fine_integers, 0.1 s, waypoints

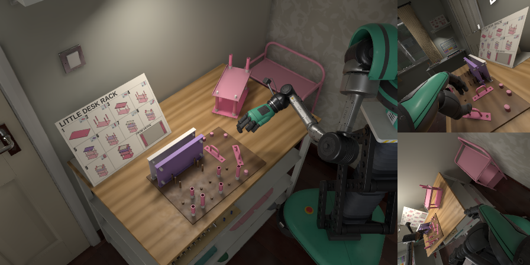R 306 -51 255, -49 86 -13, 64 26 -72, 96, tips 15 -12 123, 21 106 124, 4 106 125, -13 107 122, -28 104 102. L 92 549 150, -1 42 -91, 57 -75 -35, 29, tips 15 -25 125, 24 -68 126, 6 -69 125, -10 -40 66, -22 -39 60. Base. Camera -848 728 1152, 68 0 -74, 0 -100 -1
30571,-5081,25465,-13696,-10135,-1768,9600,1497,-1206,12306,2109,10566,12423,398,10634,12532,-1252,10670,12162,-2813,10437,10222,9190,54948,15012,-26005,-8095,-1622,2881,1520,-2489,12459,2403,-6848,12556,623,-6893,12533,-1035,-4017,6591,-2168,-3928,5952,0,0,0

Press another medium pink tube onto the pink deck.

30608,-5118,25460,-13673,-10190,-1848,9600,1492,-1200,12307,2112,10562,12425,393,10631,12533,-1256,10666,12164,-2816,10434,10224,3664,56031,14199,-26010,-9919,-1010,2859,1510,-2526,12464,2399,-6839,12573,621,-6899,12530,-1042,-4019,6584,-2141,-3929,5967,24,-27,-3
